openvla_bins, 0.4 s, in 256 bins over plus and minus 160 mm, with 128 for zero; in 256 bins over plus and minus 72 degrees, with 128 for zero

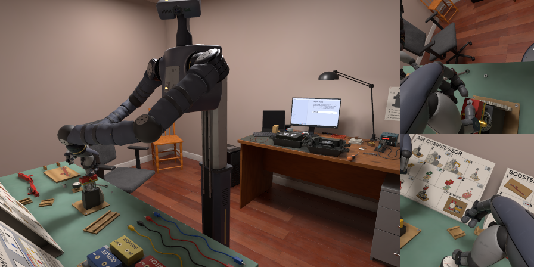R -586 140 1184, 7 92 -38, -53 -29 -80, 46, tips 15 16 124, 24 77 126, 7 77 126, -10 40 66, -21 39 60. L -441 170 1026, 2 97 23, -6 23 -97, 8, tips 19 -29 106, 18 -60 107, 7 -43 64, -10 -41 58, -22 -41 52. Base. Camera 1383, -2 -97 -23

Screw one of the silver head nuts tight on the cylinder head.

128 128 127 128 128 128 123 128 128 128 128 128 128 128 128 128 128 128 128 128 128 128 128 128 126 126 49 109 18 129 125 127 128 126 128 128 128 133 128 130 130 128 130 130 128 128 128
